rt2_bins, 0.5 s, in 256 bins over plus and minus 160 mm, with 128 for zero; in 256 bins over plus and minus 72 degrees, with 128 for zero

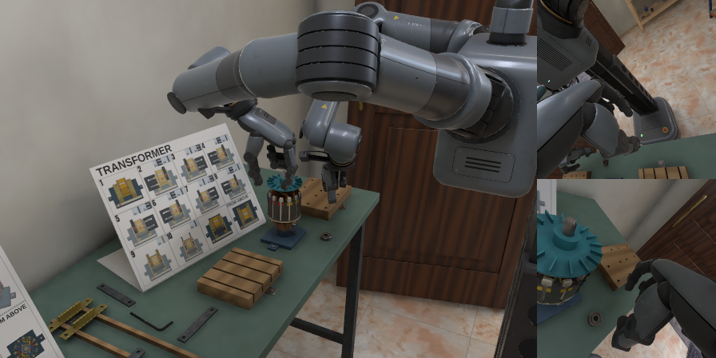R 392 -64 129, 0 -1 -100, 39 -92 1, 26, tips 17 17 107, 27 75 109, 6 43 75, -13 40 67. L 392 268 314, 2 0 -100, 95 31 1, 20, tips 17 -21 124, 26 -72 125, 6 -44 75, -13 -40 67. Base. Camera 16 1016 704, 41 -81 -42, -89 -46 0

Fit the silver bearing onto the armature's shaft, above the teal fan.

0 128 128 68 128 128 128 186 128 128 128 128 128 128 128 128 128 128 128 128 121 147 132 127 128 144 202 128 128 128 128 128 128 128 128 128 128 128 128 128 128 128
